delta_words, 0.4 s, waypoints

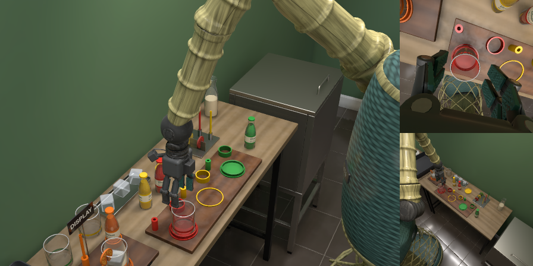R -64 945 1057, -1 100 0, 48 1 88, 73. Base. Camera 1946, 0 57 82, 100 0 0

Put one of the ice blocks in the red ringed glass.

R left 72 up 16 away 30 ccw 14 tipleft 2 close 15 B500500500
